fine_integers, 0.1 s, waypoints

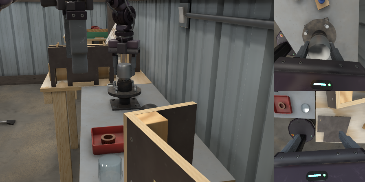R 390 -323 300, 0 0 -100, 14 -99 0, 110. L 539 226 134, 0 0 -100, 93 -36 0, 56. Base. Camera 414 -759 382, 16 94 -31, 99 -17 1
39039,-32272,29989,-31334,-2194,64,11000,53850,22603,13444,25937,17704,-60,5600,0,0,0

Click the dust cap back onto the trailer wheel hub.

39020,-32311,29980,-31356,-2118,71,11000,53813,22585,13000,25921,17717,20,4382,-57,39,7
